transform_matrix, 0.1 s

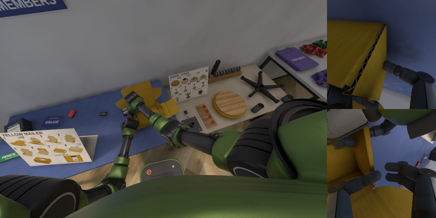R 555 181 83, 1 63 -78, -21 77 61, 6, tips 0 -9 123, 12 14 130, -12 14 130. L 505 150 19, 48 -21 -85, -4 97 -26, 4, tips 0 10 126, 12 -12 132, -12 -11 131. Base. Camera 92 -14 904, 48 -10 -87, -20 -98 0
right matrix: -0.979 -0.205 0.011 0.555 -0.153 0.765 0.625 0.181 -0.137 0.610 -0.780 0.083; gripper: 0.006; thumb: 0.000 -0.009 0.123; index: 0.012 0.014 0.130; middle: -0.012 0.014 0.130
left matrix: -0.875 -0.043 0.483 0.505 -0.162 0.965 -0.206 0.150 -0.457 -0.258 -0.851 0.019; gripper: 0.004; thumb: 0.000 0.010 0.126; index: 0.012 -0.012 0.132; middle: -0.012 -0.011 0.131
base: 0.000 0.000 0.000

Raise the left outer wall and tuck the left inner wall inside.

right matrix: -0.980 -0.197 -0.004 0.555 -0.155 0.758 0.634 0.176 -0.122 0.622 -0.774 0.096; gripper: 0.038; thumb: 0.000 -0.041 0.137; index: 0.012 0.015 0.130; middle: -0.012 0.015 0.130
left matrix: -0.877 -0.046 0.478 0.505 -0.163 0.965 -0.206 0.149 -0.452 -0.258 -0.854 0.016; gripper: 0.000; thumb: 0.000 0.005 0.124; index: 0.012 -0.008 0.130; middle: -0.012 -0.006 0.128
